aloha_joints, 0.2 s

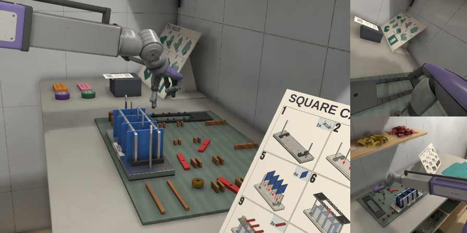R joints -6 81 194 32 -46 -41, 808 174 896, 6 14 -99, 83 55 12, 87, tips 15 -4 122, 24 98 121, 6 98 123, -8 32 78, -18 32 71. Torso joints 690. Base. Camera 308 -892 1229, 43 84 -32, 90 -44 4
[-0.110, 1.406, 0.194, 0.553, -0.795, -0.718, 0.93, 0.015, -0.004, 0.122, 0.024, 0.098, 0.121, 0.006, 0.098, 0.123, -0.008, 0.032, 0.078, -0.018, 0.032, 0.071, 0.690, 0.000, 0.000, 0.000]

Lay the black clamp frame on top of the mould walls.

[-0.108, 1.411, 0.220, 0.600, -0.890, -0.877, 0.93, 0.015, -0.004, 0.122, 0.024, 0.097, 0.121, 0.006, 0.099, 0.123, -0.008, 0.032, 0.078, -0.018, 0.032, 0.071, 0.690, 0.000, 0.000, 0.000]
